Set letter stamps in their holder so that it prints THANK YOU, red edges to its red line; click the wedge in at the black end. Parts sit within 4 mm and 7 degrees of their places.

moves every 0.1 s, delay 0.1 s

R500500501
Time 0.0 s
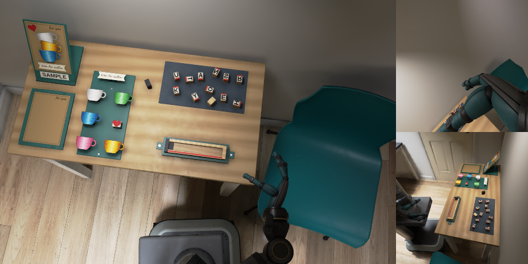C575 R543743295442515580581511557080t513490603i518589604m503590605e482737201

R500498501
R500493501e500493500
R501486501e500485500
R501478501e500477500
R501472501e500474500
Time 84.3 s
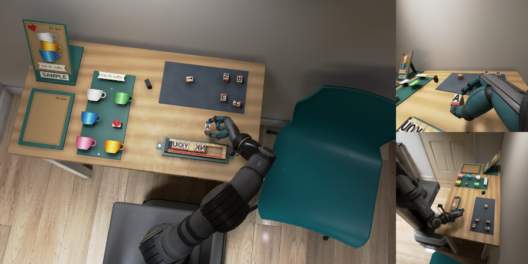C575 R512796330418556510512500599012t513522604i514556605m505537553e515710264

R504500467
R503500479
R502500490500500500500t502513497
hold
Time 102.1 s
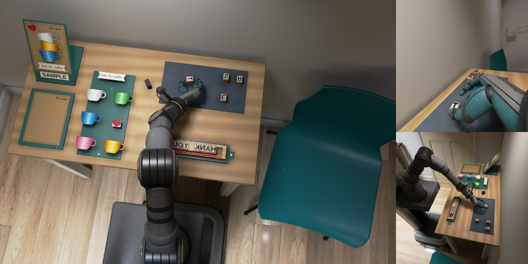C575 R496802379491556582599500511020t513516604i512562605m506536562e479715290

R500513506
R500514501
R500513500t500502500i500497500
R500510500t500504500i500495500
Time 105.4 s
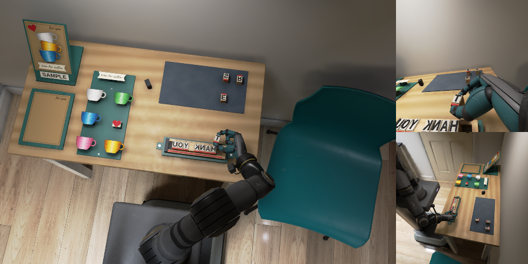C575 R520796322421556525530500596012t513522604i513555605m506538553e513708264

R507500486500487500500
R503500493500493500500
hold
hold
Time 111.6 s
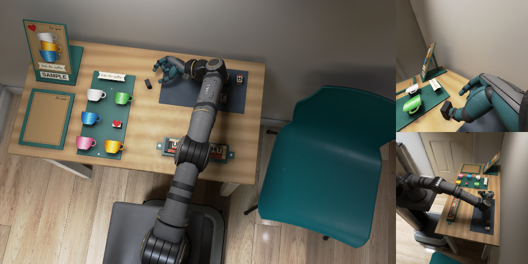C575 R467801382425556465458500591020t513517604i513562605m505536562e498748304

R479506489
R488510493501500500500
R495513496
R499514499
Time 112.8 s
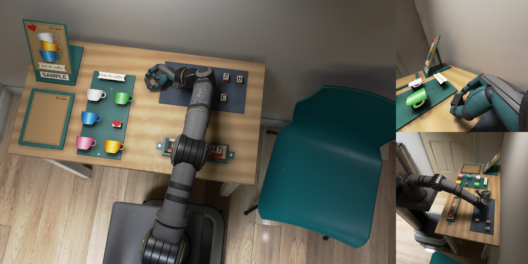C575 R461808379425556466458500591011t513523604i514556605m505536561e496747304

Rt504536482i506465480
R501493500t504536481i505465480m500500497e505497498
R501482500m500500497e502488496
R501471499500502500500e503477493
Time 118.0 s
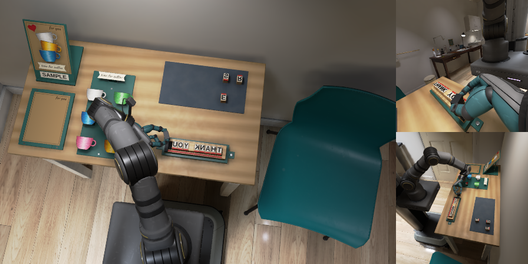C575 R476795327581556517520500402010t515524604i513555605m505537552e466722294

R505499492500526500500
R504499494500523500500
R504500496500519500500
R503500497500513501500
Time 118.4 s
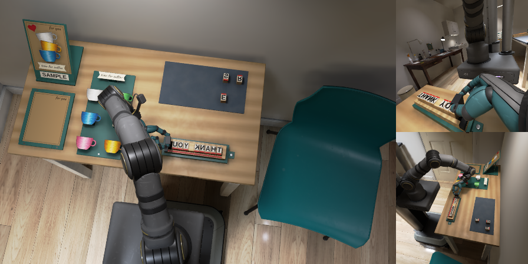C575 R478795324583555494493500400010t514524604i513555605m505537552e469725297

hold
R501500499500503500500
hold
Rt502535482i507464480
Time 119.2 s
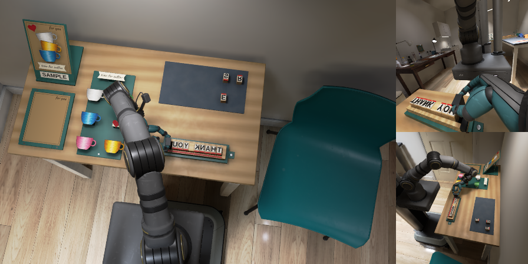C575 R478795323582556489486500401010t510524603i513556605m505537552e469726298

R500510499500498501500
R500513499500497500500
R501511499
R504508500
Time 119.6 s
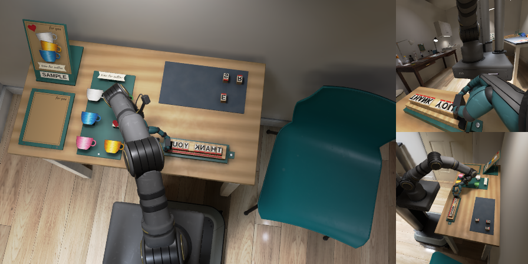C575 R478798323583556491489500401009t508525603i513555605m505537552e469727299

R506505499t510534483
R507502499
hold
hold
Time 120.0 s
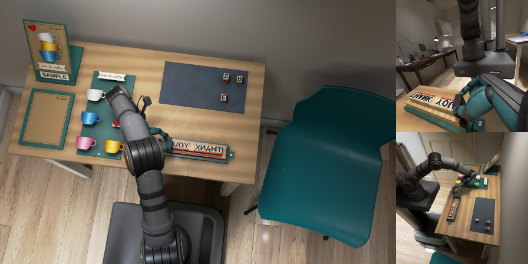C575 R479800323583556491489500401009t509524603i513555605m505537552e469728299

hold
hold
Rt509535482
hold
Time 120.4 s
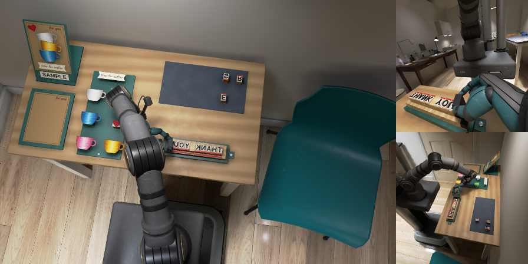C575 R479800323583556491489500401009t509524603i513556605m505537552e469728299

hold
R500489501502505499500
R498480501503509497500
R498482502504513495500
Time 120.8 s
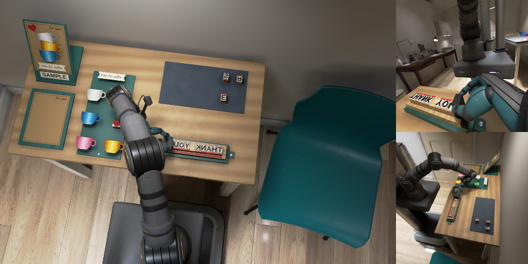C575 R479797323583555488485502401010t511524604i513555605m505537552e470727298

R499491501504513495500
R500499501503509496500
hold
hold
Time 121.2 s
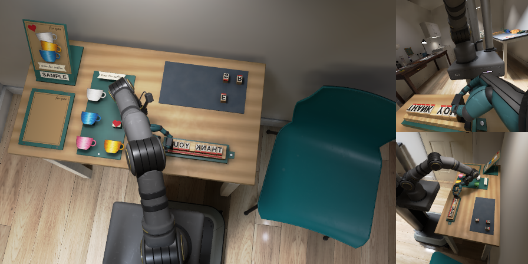C575 R479795323584551481474506404010t512524604i513555605m505537552e470727299

hold
hold
hold
Rt508535482i507465480
hold
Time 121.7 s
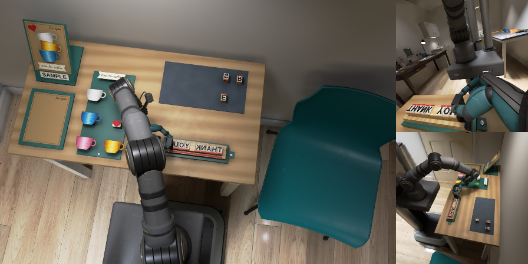C575 R479795323584551480474506404010t513524604i513555605m505537552e470728299

R501500500500501500500
hold
Rt501536482i507466481
hold
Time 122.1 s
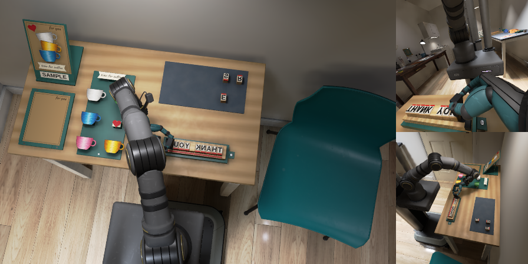C575 R479795323584551480473506404010t519524604i513555605m505537552e470728299

hold
R501503500496495503500t498535482i507465481
R501506499493490505500
R501509498490486507500
R501510498489485508500
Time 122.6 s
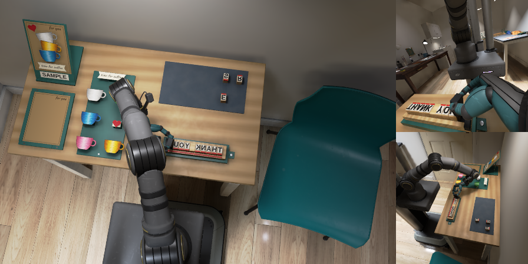C575 R479796323583553483479501402010t516524604i513555605m505537552e470728299

R502511498488486507500
R502511499488487506500
R502510499492491504500
R501509500
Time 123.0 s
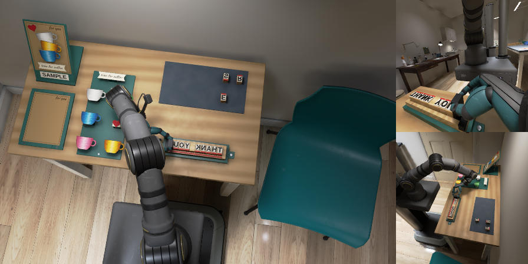C575 R479801323581558489497485401010t515524604i513556605m505537552e469730300

R501508500499498501500i507464479
R500509500
hold
R501507499
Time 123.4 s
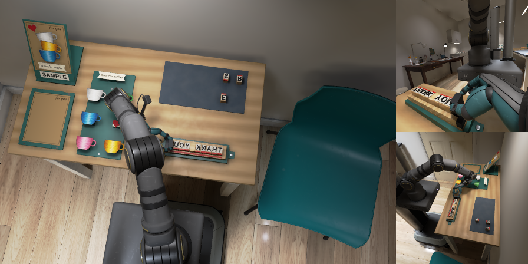C575 R479802323581558490499484401010t516523604i514555605m505537552e469731301

Rt502537481i505466481
hold
hold
R501500499502501501500
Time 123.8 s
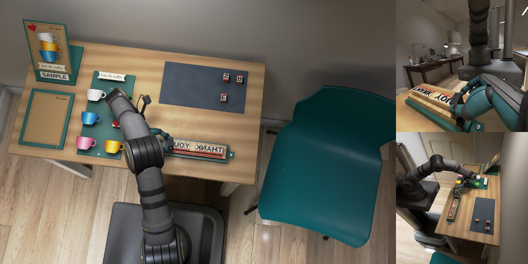C575 R479802323581558490499484401011t516522604i515554604m505537552e469732301

R501496499505502501500
R501495499509503500500
R500495499512504498500
R500497499514505497500
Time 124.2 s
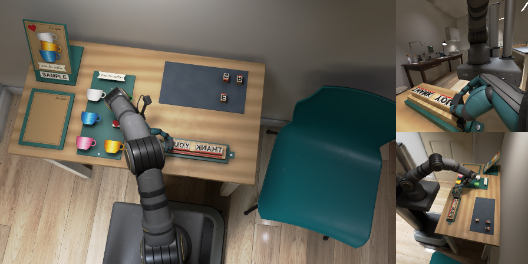C575 R479801323581558492496491400010t514523604i514554605m505537552e469729299

R500498499514505497500
R500499499510503498500
hold
hold
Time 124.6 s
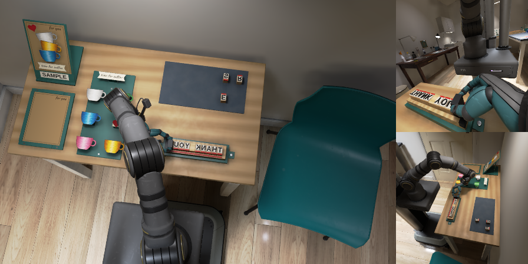C575 R479800322582557496492504400010t513523604i514554605m505537552e469726297

hold
hold
R502500501499504500500
R503500501497506499500
R503500501497506499500
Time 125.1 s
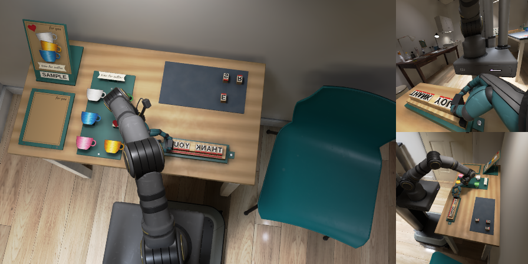C575 R479800322582556493489503401010t513523604i514554605m505537552e470726298

R502501501
R501504501
R501506500t505536482
R501507500
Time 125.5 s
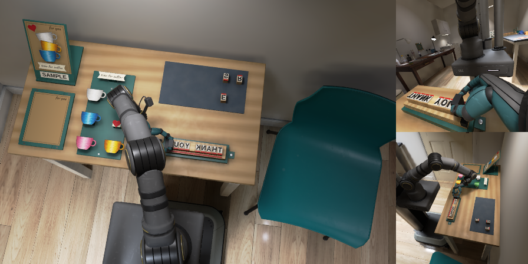C575 R479801323582556489486502401010t513523604i514554605m505537552e470728299

R501506500
R501504500
hold
hold
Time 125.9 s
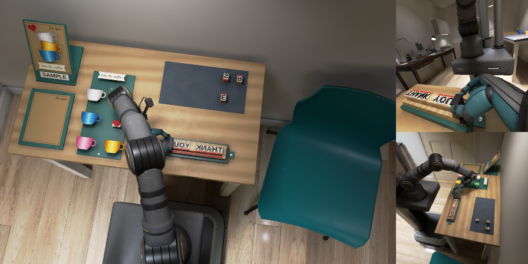C575 R479803323582556490486502401010t513523604i514554605m505537552e470729300

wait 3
Rt506536482
R502500500
hold
hold
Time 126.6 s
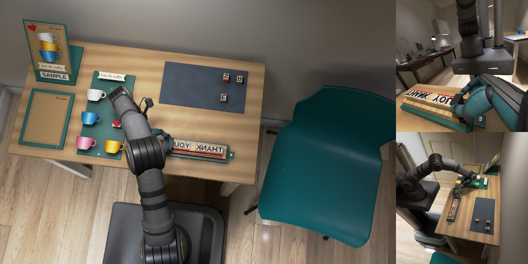C575 R480803323582556490486502401010t514523604i514554605m505537552e470729300

hold
R501503500t506538480i507464479
R501507500t506540478i507463477
R501510500
R502513500
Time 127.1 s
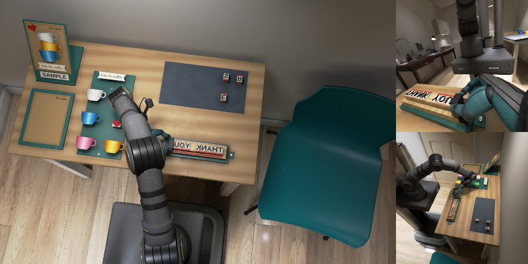C575 R479804322583555489486502401010t517523604i514554605m505537552e469730300

R502512501
R503511501t501540478
hold
R503507501
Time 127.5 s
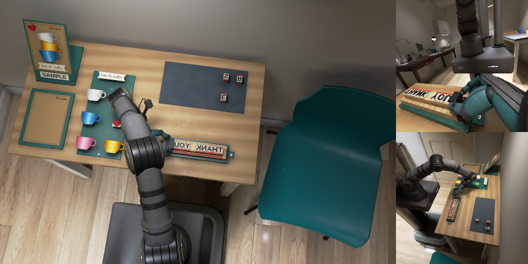C575 R479805323583555490487502401010t520523604i514554604m505537552e469731301

R503503501
R503497500
R504494500
R503493500
R502494500
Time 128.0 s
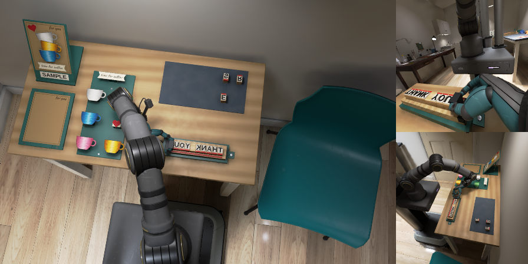C575 R479804323583556490487502401010t517523604i513555605m505537552e470730300

R502496500
hold
hold
hold
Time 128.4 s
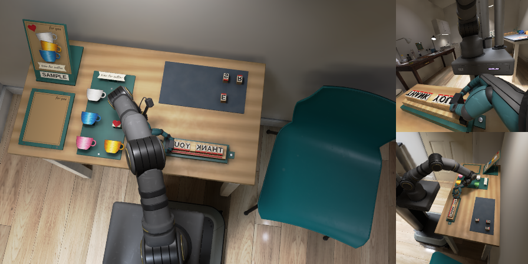C575 R480802323582556490486502401010t516523604i513555605m505537552e470729299

hold
R500500500498499498500
R499500501497497497500
R499498501497497497500t504540478
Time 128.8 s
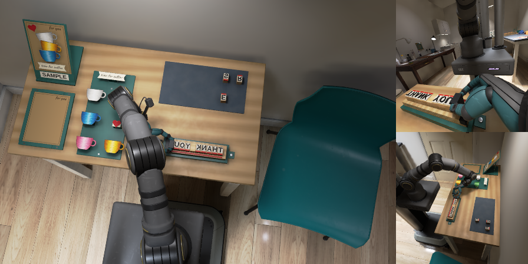C575 R480802323583555489487501401010t516523604i513555605m505537552e469730300

R499496501
R500494500
R500493500
hold
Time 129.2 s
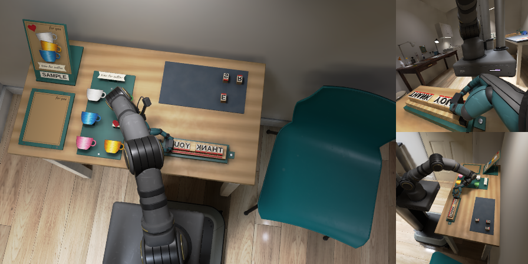C575 R479801323584553490489499401010t517523604i513555605m505537552e469730300

hold
hold
hold
hold
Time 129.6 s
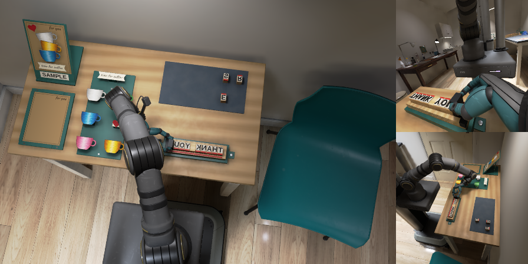C575 R479800323584553490489499401010t518524604i513555605m505537552e469729299

R501500500497498502500
R501500500494496505500
R501501500494496505500
R501503500496498503500
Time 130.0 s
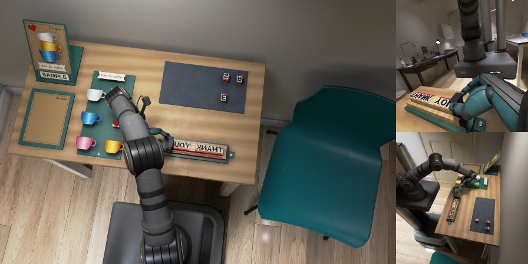C575 R479800323583556490492494400010t519524604i513555605m505537552e469729300

R501505500
R501506500
R501507500
R501507500
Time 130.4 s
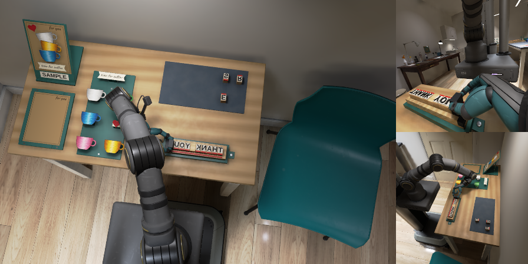C575 R479802323582556490493492401009t520524604i513555605m505537552e469731300

hold
R501504501t498536480i509460476
hold
Rt495533481i509458474
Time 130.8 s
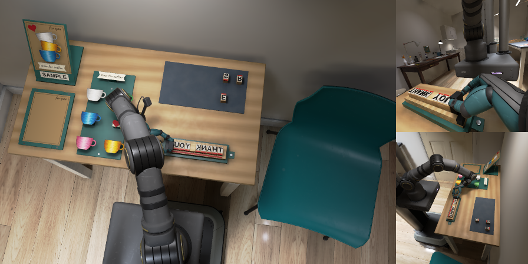C575 R479803322582556490493493401007t523528603i512557605m505537552e469731301

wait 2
R501500500499499500500
R501498499498498499500
R501498500495497499500
R501499500492497499500
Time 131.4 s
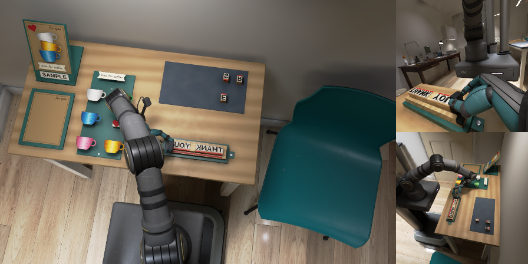C575 R479803322583555491494491401007t523528603i512557605m505537552e468731301

R501501501489497499500t494533481
R501502502487497499500e488514504
R501502502490498500500
hold
